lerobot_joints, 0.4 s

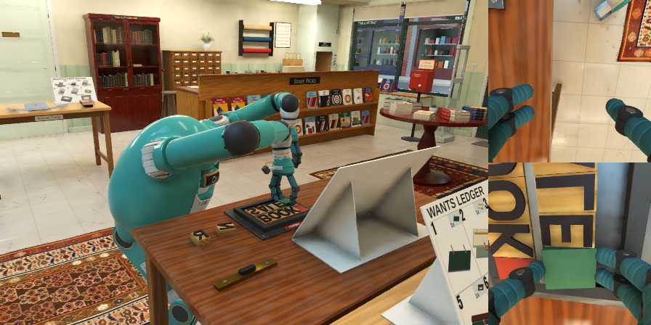R joints 134 50 -87 112 -81 86 125, 454 -45 38, 16 -10 -98, -80 57 -19, 46, tips 0 -32 145, 12 32 147, -12 31 147. L joints 125 82 -71 124 -66 94 -143, 402 192 96, 0 -1 -100, -81 59 -1, 70, tips 0 44 146, 12 -43 146, -12 -43 146. Torso joints 369. Base. Camera 675 -1169 529, -30 90 -30, 95 32 2
{"right_j1.pos": 133.7, "right_j2.pos": 49.9, "right_j3.pos": -86.6, "right_j4.pos": 112.2, "right_j5.pos": -81.0, "right_j6.pos": 86.3, "right_j7.pos": 125.2, "right_grip.pos": 37, "right_thumb_x.pos": 0.0, "right_thumb_y.pos": -31.6, "right_thumb_z.pos": 145.1, "right_index_x.pos": 11.5, "right_index_y.pos": 31.8, "right_index_z.pos": 146.5, "right_middle_x.pos": -11.5, "right_middle_y.pos": 31.3, "right_middle_z.pos": 146.5, "left_j1.pos": 125.2, "left_j2.pos": 81.6, "left_j3.pos": -70.9, "left_j4.pos": 124.4, "left_j5.pos": -66.3, "left_j6.pos": 94.2, "left_j7.pos": -143.3, "left_grip.pos": 55, "left_thumb_x.pos": 0.0, "left_thumb_y.pos": 44.4, "left_thumb_z.pos": 145.6, "left_index_x.pos": 11.5, "left_index_y.pos": -42.8, "left_index_z.pos": 146.5, "left_middle_x.pos": -11.5, "left_middle_y.pos": -42.5, "left_middle_z.pos": 146.5, "t1.pos": 369.0, "forward.pos": 0.0, "left.pos": 0.0, "turn_left.pos": 0.0}

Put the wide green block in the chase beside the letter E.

{"right_j1.pos": 133.9, "right_j2.pos": 50.4, "right_j3.pos": -86.4, "right_j4.pos": 111.7, "right_j5.pos": -80.5, "right_j6.pos": 86.8, "right_j7.pos": 124.3, "right_grip.pos": 44, "right_thumb_x.pos": 0.0, "right_thumb_y.pos": -37.8, "right_thumb_z.pos": 145.2, "right_index_x.pos": 11.5, "right_index_y.pos": 37.6, "right_index_z.pos": 146.7, "right_middle_x.pos": -11.5, "right_middle_y.pos": 37.2, "right_middle_z.pos": 146.7, "left_j1.pos": 125.2, "left_j2.pos": 81.6, "left_j3.pos": -70.9, "left_j4.pos": 124.4, "left_j5.pos": -66.3, "left_j6.pos": 94.3, "left_j7.pos": -143.3, "left_grip.pos": 56, "left_thumb_x.pos": 0.0, "left_thumb_y.pos": 44.5, "left_thumb_z.pos": 145.5, "left_index_x.pos": 11.5, "left_index_y.pos": -43.1, "left_index_z.pos": 146.5, "left_middle_x.pos": -11.5, "left_middle_y.pos": -43.3, "left_middle_z.pos": 146.5, "t1.pos": 369.0, "forward.pos": 0.0, "left.pos": 0.2, "turn_left.pos": 0.0}
